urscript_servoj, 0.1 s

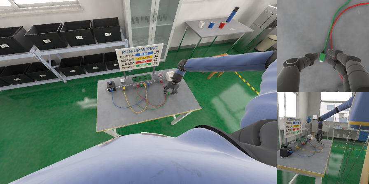R joints 80 57 -114 109 -61 -15 70, 607 -383 42, -1 0 -100, 36 93 0, 26, tips 0 -25 176, 15 23 178, -15 24 178. Torso joints 879. Camera 125 -15 880, 53 -4 -85, -9 -100 0
servoj([1.3968, 0.9978, -1.9881, 1.9037, -1.0631, -0.2620, 1.2266])
rq_move(212)
set_thumb([0.000, -0.025, 0.176])
set_index([0.015, 0.023, 0.178])
set_middle([-0.015, 0.024, 0.178])
set_torso([0.879])

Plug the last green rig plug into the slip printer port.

servoj([1.3867, 0.9917, -1.9931, 1.8839, -1.0450, -0.2643, 1.1622])
